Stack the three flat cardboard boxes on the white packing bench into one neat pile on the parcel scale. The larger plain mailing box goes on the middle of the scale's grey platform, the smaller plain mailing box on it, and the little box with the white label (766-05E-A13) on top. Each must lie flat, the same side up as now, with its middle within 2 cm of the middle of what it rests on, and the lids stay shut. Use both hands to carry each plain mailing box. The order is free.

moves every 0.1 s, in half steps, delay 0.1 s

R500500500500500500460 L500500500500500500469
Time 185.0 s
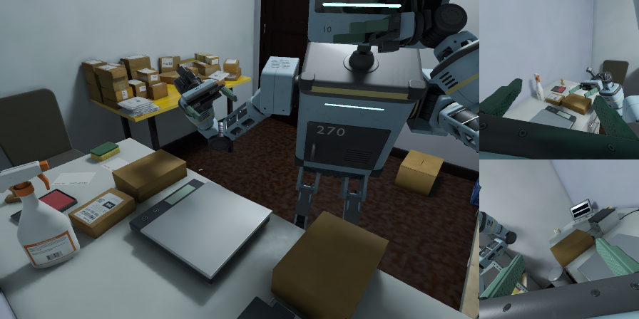C532 R485579441553507415418531451110e479642518 L558528421400507503505533594110e647578376

R503500495501500498460 L500504496
R508500488504502498460 L502512489504500498500
R518502476508502498500 L504526479508498495500
R527504462511504498500 L504540467510496495500
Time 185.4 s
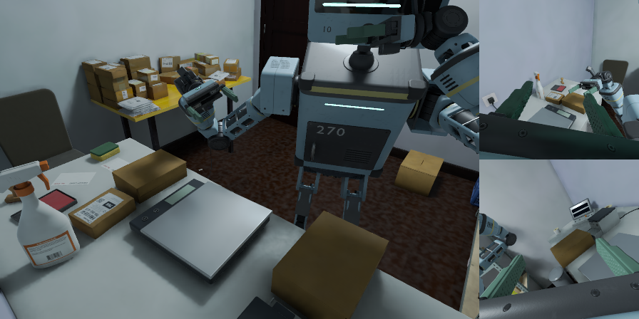C532 R486579439552508415418533453106e479642519 L558530420400508503505531595079e647580376

R536504447518506495469 L505556456514496493500
R546504437522506492500 L508570443518496490500
R552504426524508492500 L510580437521496490500
R555504421524508492500 L510586433521494490500
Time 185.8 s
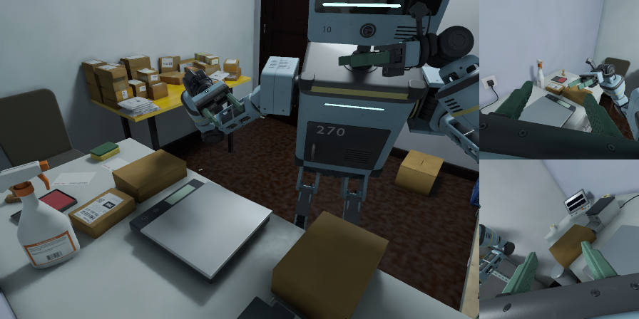C532 R495580426550517415418543461068e472634519 L559543409401513501504520598079e653590376

R554504423524508492500 L512584434522494488500
R551504428524508492500 L510578437519494489500
R547504435522508492500 L508570443518494490500
R537504446518508495500 L508560455515496491500
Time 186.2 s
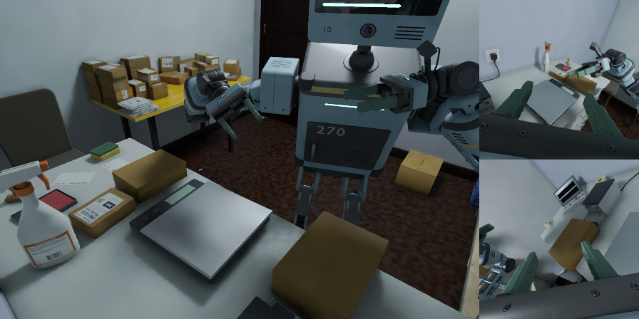C532 R506581410546530417419554475068e458611516 L561560395402521500501504600079e662605379

R528502456515506495500 L506550461512496493500
R524502459513506494500 L507546464512496493500
R529506452516506494500e511336464 L507554457514496493500
R540514442522508492500e522350433 L509566446518496490500
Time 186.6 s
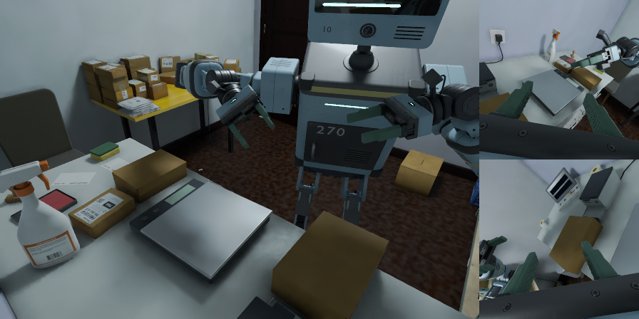C532 R513582400544538419421559485068e453577513 L562572386404527499498494600079e668612382

R548526436524508492500e531372411 L511578438519496489500
R547540438524508492500e540392404 L512584434521494490500
R540554445524508492500e546414403 L510586433522494488500
R534568451525508490500e546438403 L510586433522494488500
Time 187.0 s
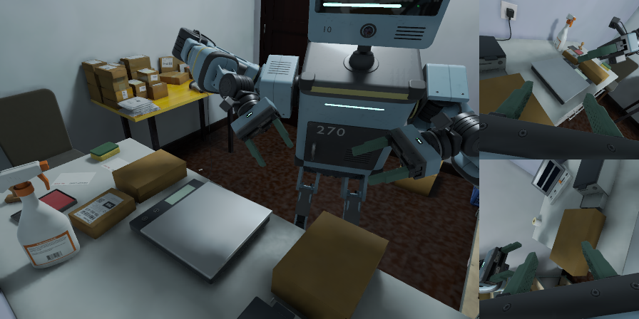C532 R523589386542550424425566501068e460548495 L564589373406534501493479598079e672619385

R532578454525508490500e534474403 L510586433522494488500
R531582456526508493500e516514405 L511586431522492488500
R530582457526508493500e506540409 L512584434522494488500
R528580461524508492500e506550416 L511580438521494490500
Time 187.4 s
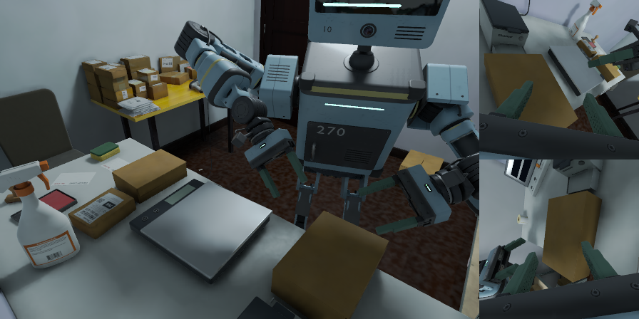C532 R530606376542562433430568519068e467541474 L567608358410543503486464592079e674624388

R527572465522508492500e510542428 L510572444518494490500
R523560472519506493500e509542442 L509562453515496491500
R519544479513504494500e504536460 L506544466512496493500
R511530486509504497500e503528473 L502530478508496495500
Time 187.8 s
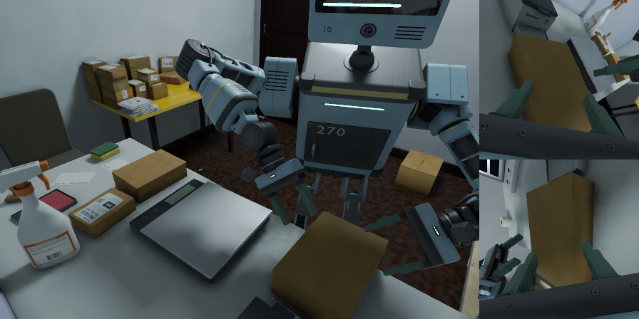C532 R536621368543569442435568533068e469551457 L568622346413548507481453586079e671625388

R505516492e503516485 L501518487
Re500506496 L502506494501500498500
hold
hold
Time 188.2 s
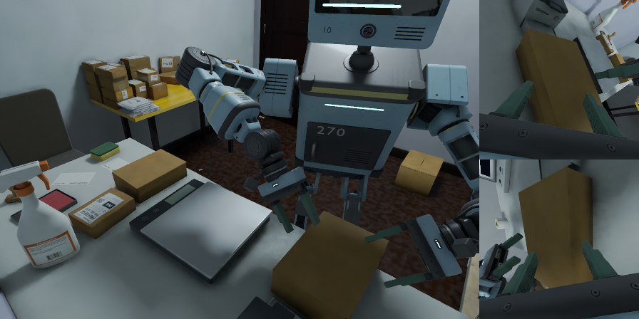C532 R537624367542570443436568536068e469555453 L569626344414550507479451585079e670626388

hold
R503506499500500500492e497510498 L499506502500500500492
R504512498e496516495 L498510503
R508516495e499518490 L494516506
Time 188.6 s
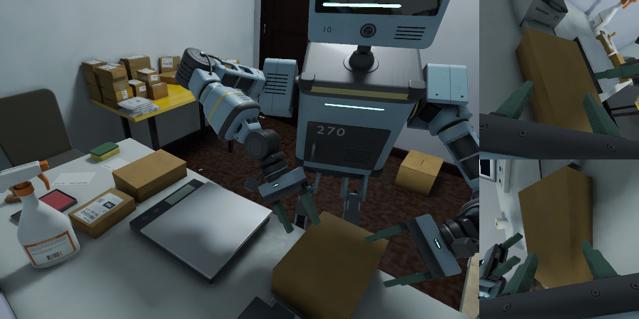C532 R538624367542570443436568536062e469556453 L568626344414550507479451585072e670626388

R510520495501500498500e501518487 L489520510498500499500
R514518490e506514483 L487520513
R515514488e510510480 L484516514
R514512490e508510484 L487514513
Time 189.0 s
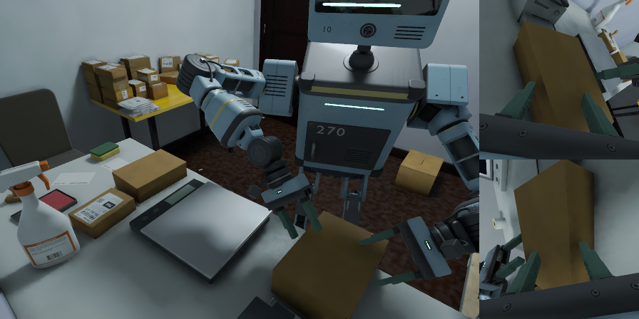C532 R540628365543570443437568536060e469559450 L566630346414550507479452585071e670628389

R512502489e509504487 L489502510
R509502494e509498489 L492502509
R509498494e507496493 L491498506500500500500
Re503502495
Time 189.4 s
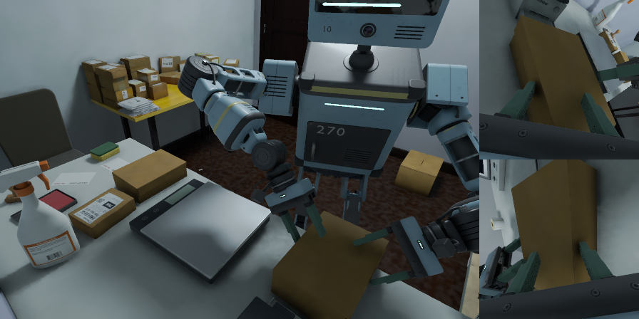C532 R541629364542571444436568537061e471560448 L565631348414551506478453585072e669629390

R508498495498500499500
hold
hold
R508492495 L493494507
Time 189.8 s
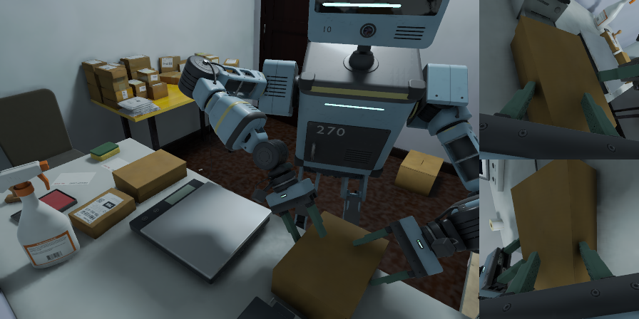C532 R542630363541572444436567538061e472560447 L564631347414551505477453585072e669629390

R508484495e492510505 L492484509
R506468494e490510508 L492470509
R503456495e490502512 L488458511
R496444500 L479446515
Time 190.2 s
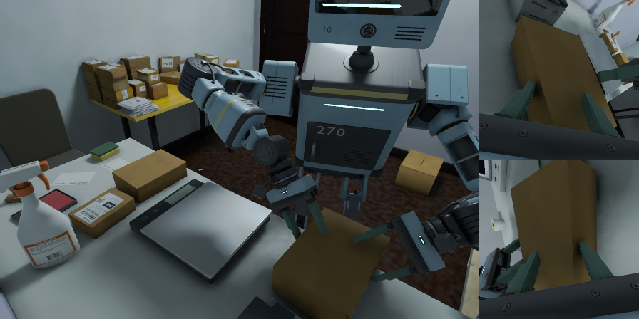C532 R542625363541572444436567538061e471561448 L564627347414551504476453585073e669628389

R484446506 L467448522
R468450513 L453452529502502504500
R454462520498496496500 L437464538
R437476528 L420478546
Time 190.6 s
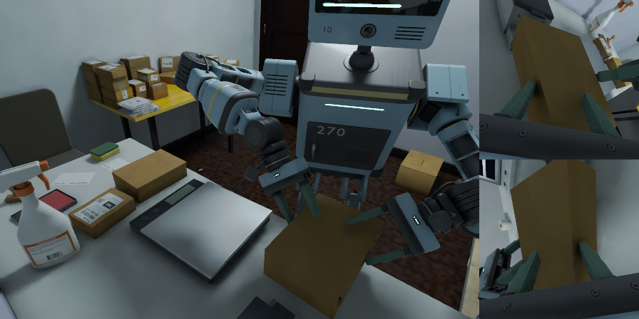C532 R535615367541572444436566538061e467558455 L558617351414551503476453585073e665623386

R426488533 L409490549501502503500
R421498537496496495500 L404500553
R420500539 L402500556503502502500
R419500541497496498500 L402500556
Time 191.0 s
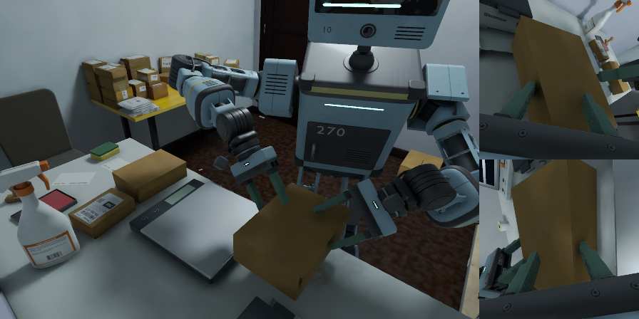C532 R518614375543572445435567537061e459563470 L541616359414551502474453585073e654622385

R419500541497496498500 L402500556502502504500
R419500538 L404502557
R419500538498496496500 L404500557501502503500
R419500538 L402500556501502503500
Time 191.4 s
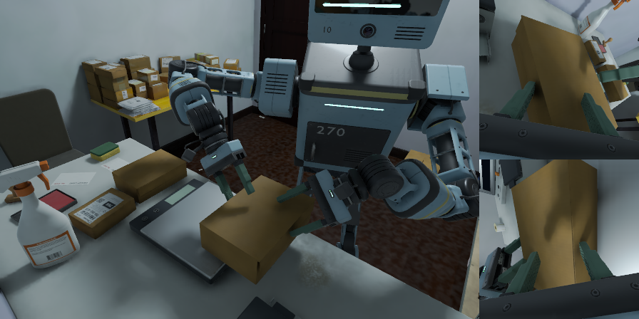C532 R499614384543572445434567535061e453570486 L522616369414551501473453584073e639621386

R420502539498496496500 L403500554502502504500
R423502538 L406500554502502504500
R427502536497496498500 L412498552
R437500531 L422498547501502503500
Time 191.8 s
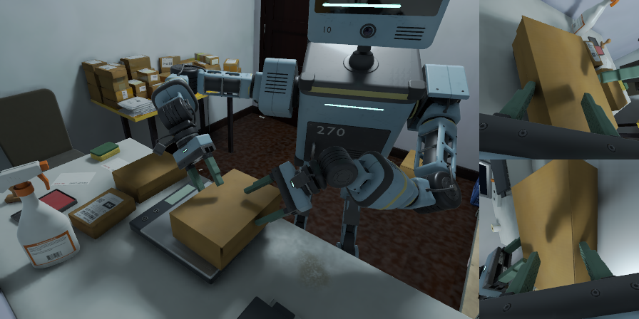C532 R480615394545572446434567534061e452576499 L504617379414551500472453584073e623619390

R452500524498496496500 L436500540
R471500515 L454498530502502504500
R486498507 L470496521
R497498501 L482496517
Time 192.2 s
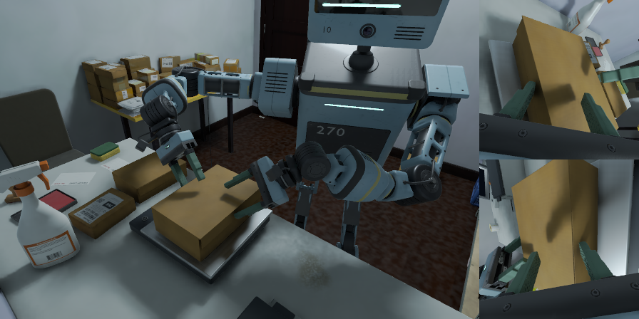C532 R470615399545571447434567533061e452579505 L493617384414551499471453583073e613616395

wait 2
L492496509
R509498497
hold
R508502495 L492500512
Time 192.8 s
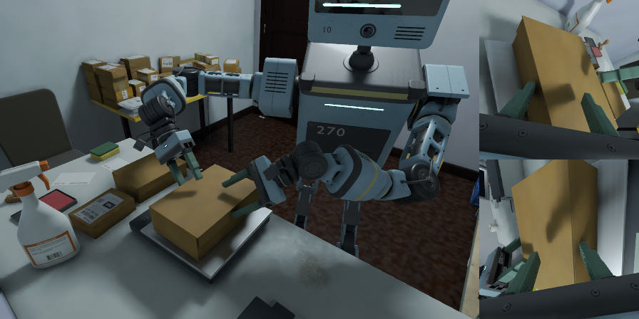C532 R469615399545571447434567533061e452579505 L492617385414551499471453583073e612615395

R507506497 L491504511501502503500
R506510499497496498500 L490508512
R506512499 L490510512
R507510497 L492510512
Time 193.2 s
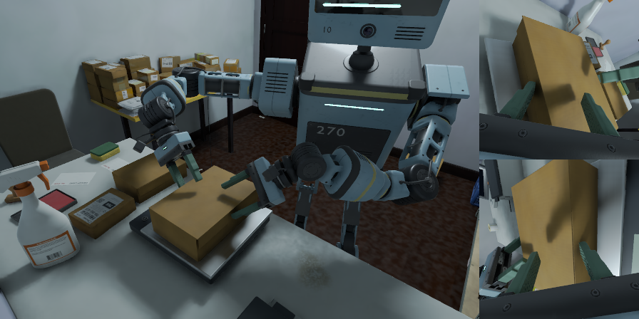C532 R468617400545571447433567533061e452580505 L492619385414551498470453583073e611616396

R507506497 L494506510
hold
R508502495
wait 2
R507502497499498497525 L496504507504502500510
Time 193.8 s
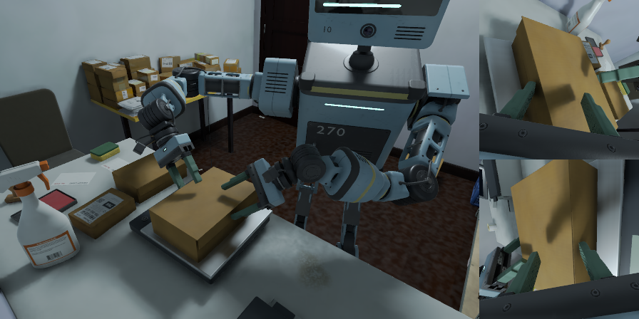C532 R468618400545571447433567532061e452580505 L492620385414550498471454584072e612617396

R503500499 L500504504
R498496503 L504498500
R489490510 L512488493
R482480512 L514476493
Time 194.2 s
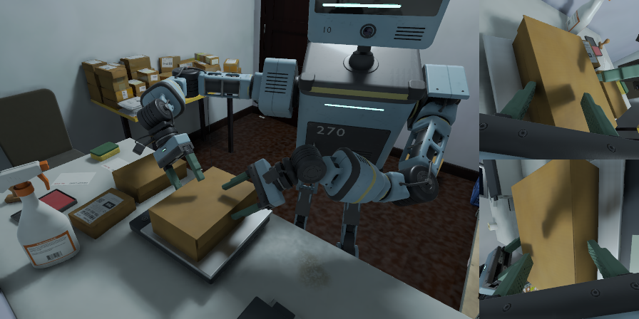C532 R467617400547571447433568532086e452580506 L492619385414550499471452583072e612617396

R480476513 L516468494502502501500
R476480518502500501500 L511462505
R470492524502502504500 L507460519503504502500
R463512528504502505500 L502462534506506502500
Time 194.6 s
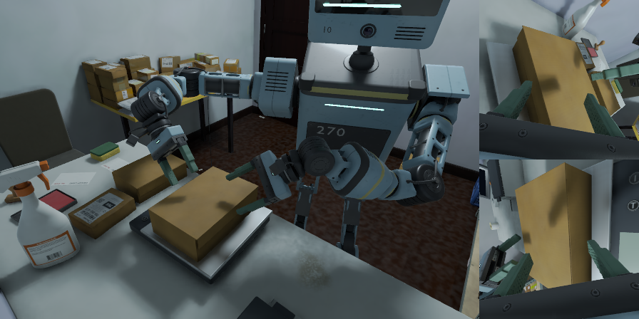C532 R463613404546571447433567532086e452580508 L495612386413550500473451583082e614615394

R458530532506502506500 L499466542508508503500
R454548535506502509500 L496474550508508505500
R453560536506504509500 L496484550507508504500
R459556533507502507500 L496490543506508502500
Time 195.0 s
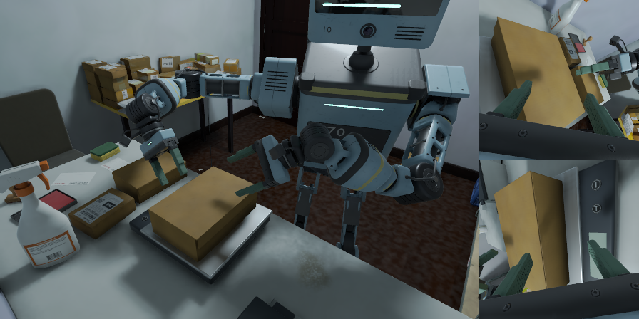C532 R453621411541576449430562536086e453583512 L495606395412547508479446581082e613614394

R468546527506502506500 L498492529506506502500
R476532518504502505500 L498496518
R485520512 L499498509
R494510506
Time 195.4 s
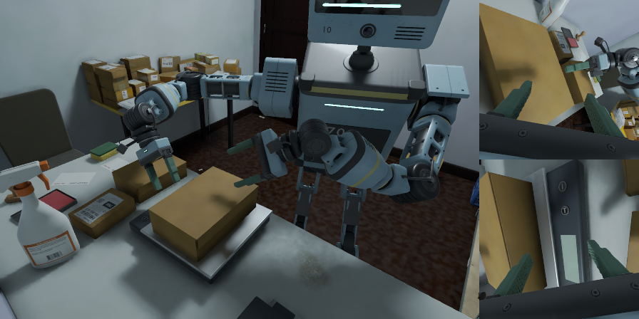C532 R447630416537579451429558539086e454586515 L495604401412546513482443580082e612615395

hold
hold
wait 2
R501504498499500502492
R502512497
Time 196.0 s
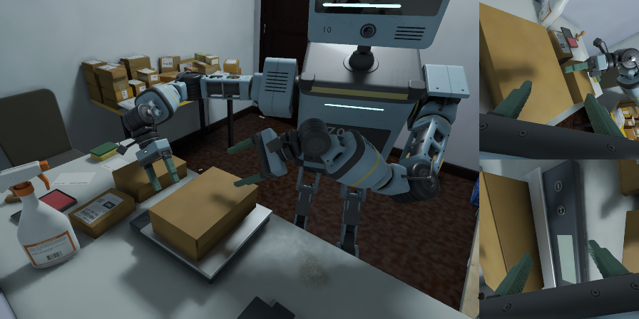C532 R446631417537579451429558539086e454586515 L495604401412546513482443580082e611615395

R503520495
R508526491
R512526489
R518524488
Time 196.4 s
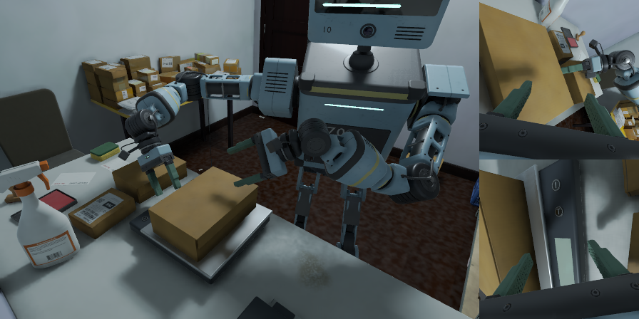C532 R448635415537579451428558539079e453586515 L495604401412546513482443580082e611615395

R524514482
R528506478498498499500
R537502472494498494500
R550498463490498489500
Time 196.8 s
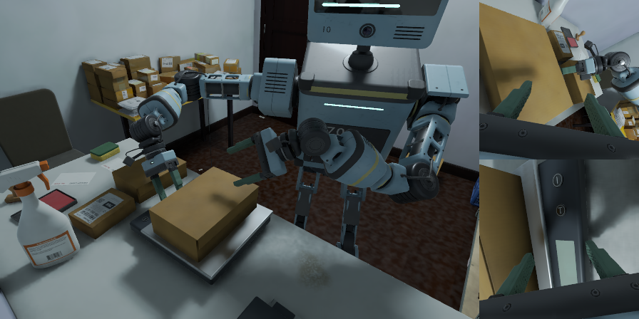C532 R451638412536579451428557539080e453585512 L494604402412546513482443580082e611615395

R558494459490496486500
R558492459488496485500
R555492462488496485500
R554494464488496485500
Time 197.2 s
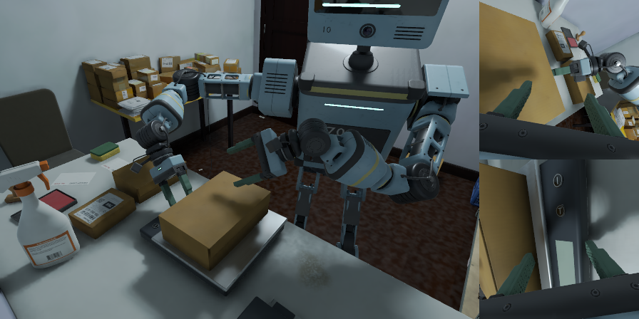C532 R460638405542574448432564535080e452583509 L494604401412546513482443580082e611615395

R552494464490494486500
R546494470491496487500
R536494478492496490500
R527494484
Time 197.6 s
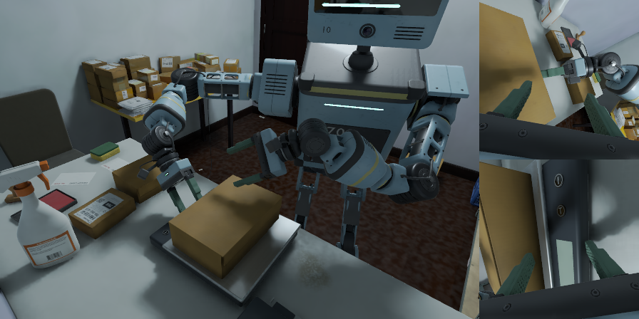C532 R467638400548568445435570531080e452582505 L494604401412546513482443580082e611615395

R519494489
R515494491496498495500
hold
hold
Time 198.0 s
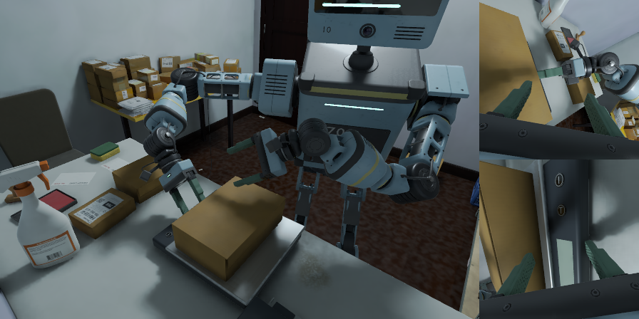C532 R469637399549567444436571529079e452581503 L494604401412546513482443580082e611615395

hold
R506496499497498498531 L501500506502502501500
R502496501 L500500514
R495494504 L500500526503504502500
R485492509 L498500539505506503500
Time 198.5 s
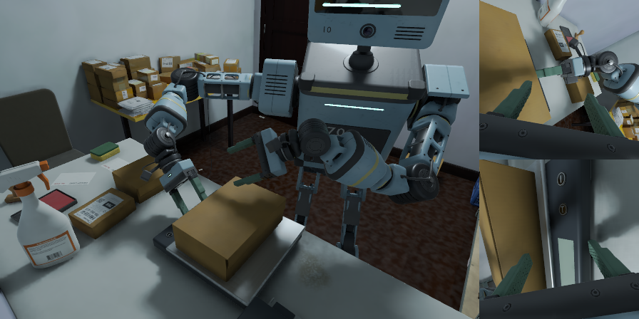C532 R470637399550566444436572528095e452581504 L495604403412546514483442580082e611615396

R481482514 L498498556506506502500
R479470518 L497498564508508503500
R476458523501502503500 L497500572509510504500
R470452528 L497502572509510504500
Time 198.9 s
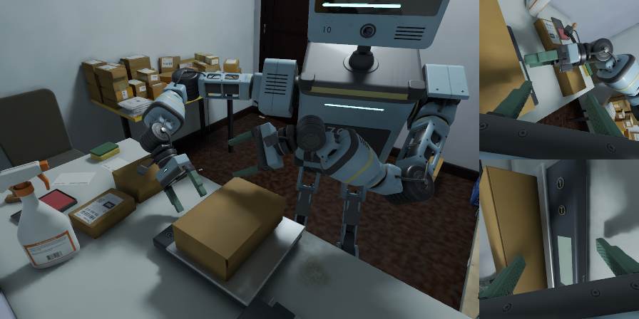C532 R466633402551565444437572528110e452582507 L494604414412543520488439578082e610618398

R462450537498502506500 L497508567507508504500
R454452546498504511500 L498518563507508504500
R445460560497504512500 L499532557509510504500
R438470570499506513500e516534553 L499540549509510504500
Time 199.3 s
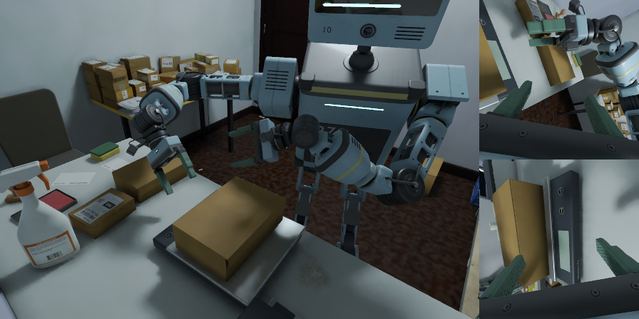C532 R458622410546568442434569529110e454587516 L494606428412539528495434575082e608623402

R432480575497506515500e520534553 L499550542509510504500
R430486579497506515500e521530549 L499554538509510504500
R427492579497506515500e521530542 L500556533508508503500
R427498579497506515500 L499552528508508503500
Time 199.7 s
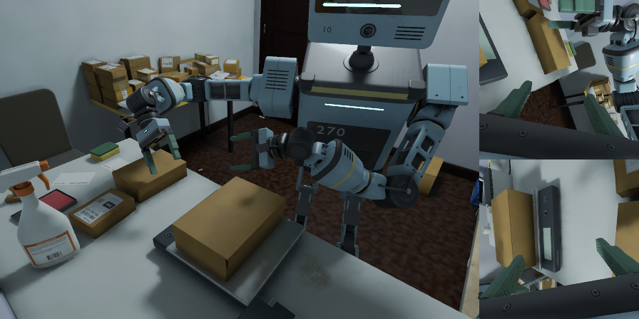C532 R443617426535571438428562530110e458594527 L494616438414534538502428570082e610632408

R429500578496506517500 L498540522505506503500
R431508574498506518500 L499532516503504502500
R438516567497506515500 L501518510503504502500
R446524558499504513500 L501510506
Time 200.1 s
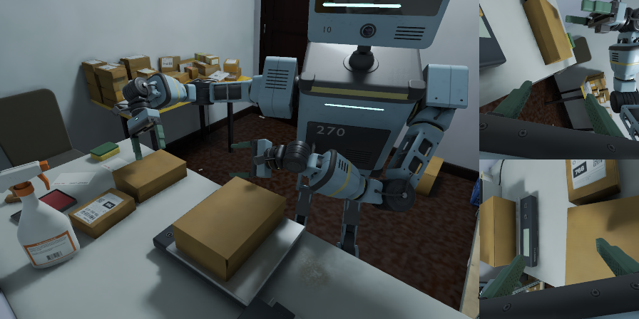C532 R428618444523573435422554533110e463601535 L493625443415531543507425566082e612637411

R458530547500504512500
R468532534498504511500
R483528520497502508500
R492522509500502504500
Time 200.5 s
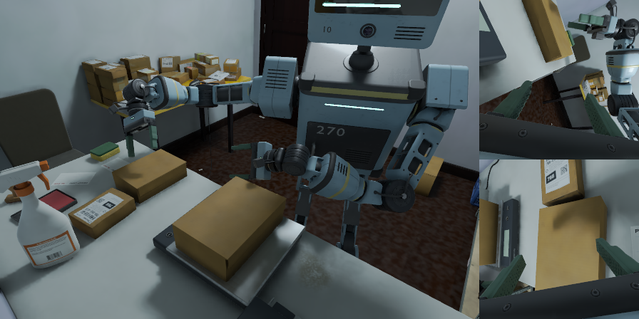C532 R418623454514573434419547534110e467605539 L494627444415530544508425566082e612638412

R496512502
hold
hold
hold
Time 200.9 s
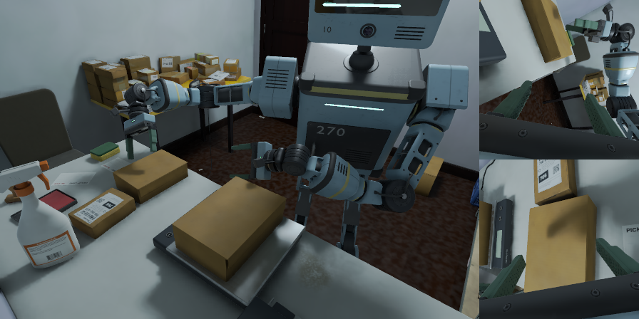C532 R417627456512573433418546535110e467606540 L494627444415530544508425566082e612638412

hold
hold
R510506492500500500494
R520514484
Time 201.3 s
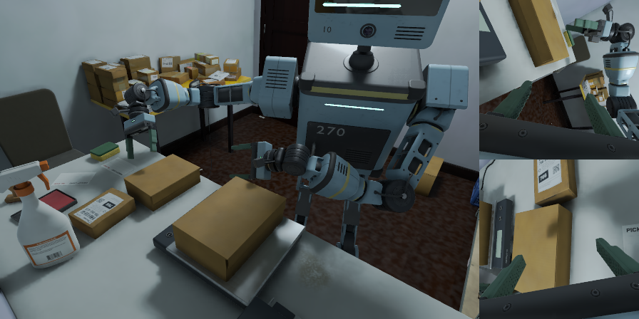C532 R417626456512573433418546535110e467606540 L494626444415530544508425566082e612638412

R533524474
R543532466500498500500e508504510
R542536468
R533536474
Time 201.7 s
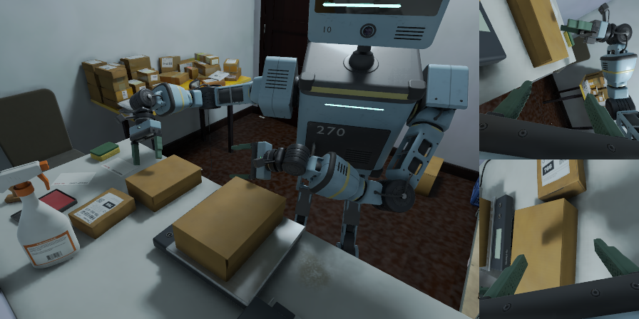C532 R424631450513574433418545535104e469607541 L494627444415530544508425566082e612638412

R520532484
R510524492
R504516498
R500510500
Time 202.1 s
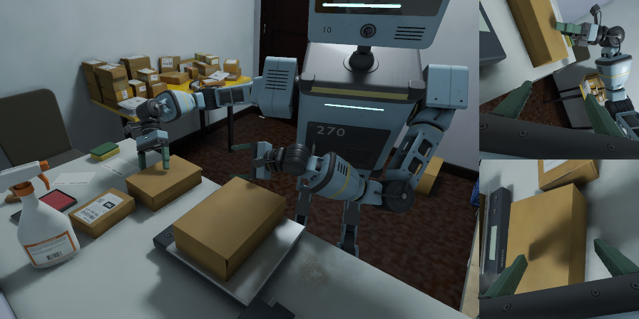C532 R429638446513574433418546535104e470609542 L494626444415530544508425566082e612638412

R500506500
hold
hold
R506504502
